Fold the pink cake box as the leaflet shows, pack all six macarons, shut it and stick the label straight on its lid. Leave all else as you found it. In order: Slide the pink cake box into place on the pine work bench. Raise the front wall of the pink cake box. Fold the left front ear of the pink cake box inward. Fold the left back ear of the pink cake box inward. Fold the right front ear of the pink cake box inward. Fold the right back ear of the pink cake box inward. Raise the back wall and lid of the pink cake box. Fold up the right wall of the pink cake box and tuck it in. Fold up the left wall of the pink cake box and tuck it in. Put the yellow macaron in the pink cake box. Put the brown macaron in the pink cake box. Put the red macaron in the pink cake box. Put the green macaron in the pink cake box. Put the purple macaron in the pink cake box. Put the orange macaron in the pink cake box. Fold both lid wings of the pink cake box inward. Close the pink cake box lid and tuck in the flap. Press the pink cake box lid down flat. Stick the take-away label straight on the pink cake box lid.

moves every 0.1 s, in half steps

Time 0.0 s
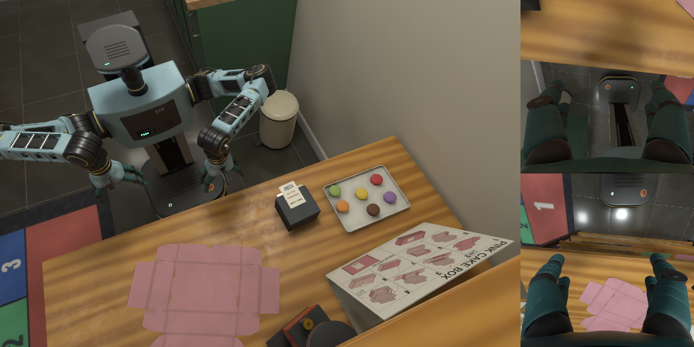C562 R396702343500600500588500547112t519434631i519566631m481566631r481434631e323663358 L469718360500600500412500453112t519566631i519434631m481434631r481566631e500677429

R499500502 L499500502
hold
hold
L499498502
hold
hold
R499498502
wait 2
L499498502t500499500i500501500m500501500r500499500
L499484502t500488500i500512500m500512500r500488500
L499472502
L499474502t500489500i500511500m500511500r500489500
Lt500489500i500511500m500511500r500489500
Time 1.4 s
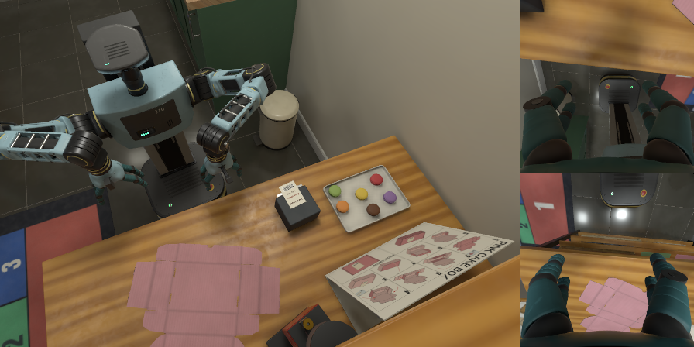C562 R396702343500600500588500547112t519434631i519566631m481566631r481434631e323663358 L469715360500600500412500453092t519554631i519445631m481445631r481555631e500676429

Lt500489497i500511499m500511499r500489499
Lt500489493i500511495m500511495r500489495
Lt500485485i500511488m500511488r500489488
Lt500485483i500516482m500516482r500484482
Lt500488487i500514485m500514485r500486485
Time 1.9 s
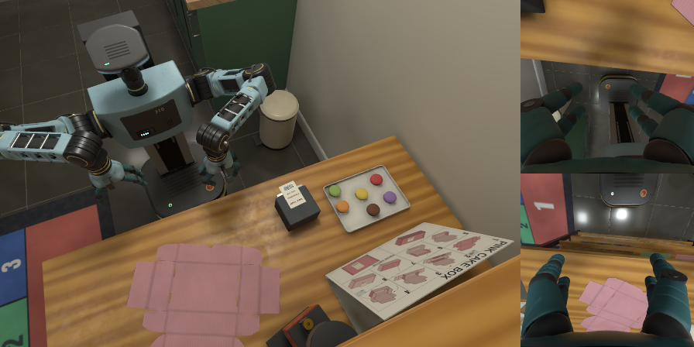C562 R396702343500600500588500547112t519434631i519566631m481566631r481434631e323663358 L469714360500600500412500453058t519535621i519461624m481461624r481539624e499676428

Lt500492492i500511489m500511489r500489489
L500498504t500492496i500509493m500509493r500491493
Lt500492498i500508496m500508496r500492496
Lt500497499i500508498m500508498r500492498
Lt500496499i500501498m500501498r500499498
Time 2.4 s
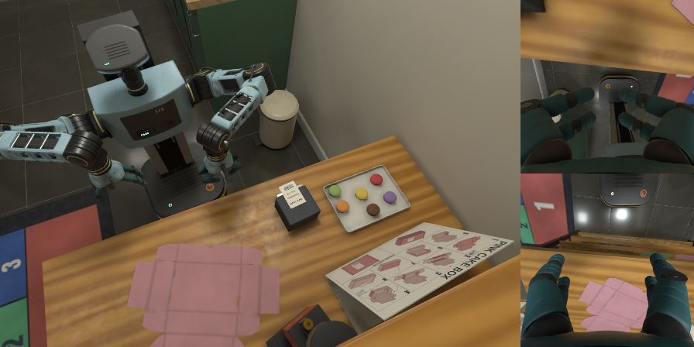C562 R396702343500600500588500547112t519434631i519566631m481566631r481434631e323663358 L470714360500600500412500453025t519520609i519479610m481479610r481521610e500676429

Lt500493497i500506496m500506496r500494496
Lt500498499i500503498m500503498r500497498
Lt500498498i500508497m500508497r500492497
R499496502 L499498502t500503502i500500502m500500502r500500502
R499490502e503490499 L499490502e498490499
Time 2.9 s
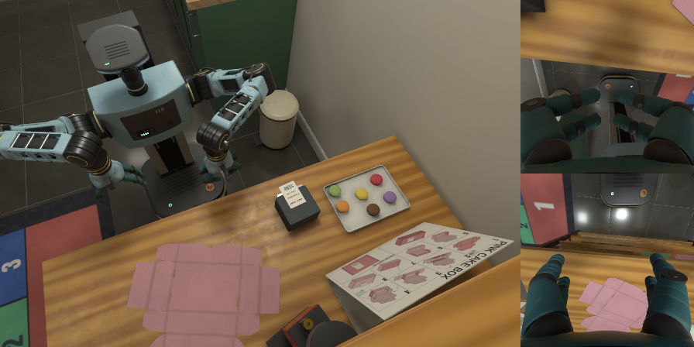C562 R396702343500600500588500547112t519434631i519566631m481566631r481434631e323663358 L470714360500600500412500453015t519516607i519485607m481485607r481515607e500676429

R499478502e501478498 L499478502e498478499
R499466502e501464498 L499464502e500464500
R498452504e501454498 L498452504e499454497
R499442502e503448499 L499442502e499448497
R499434502e504444500 L499436502e497444496
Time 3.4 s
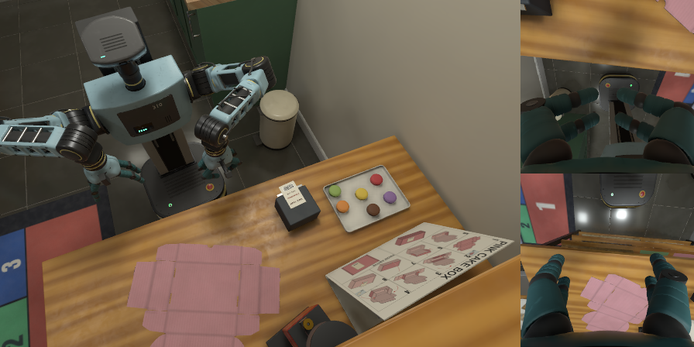C562 R396694343500600500588500547112t519434631i519566631m481566631r481434631e323656358 L469706360500600500412500453020t519518609i519482609m481482609r481518609e499668429

R501436503e504444500 L499436502e496444498
R501440503e504446502 L499440502e498446499
R499448502e503448499 L499446502e499448497
R499448502e501448498 L499448502e499448497
R499446502e501446498 L499446502e499448497
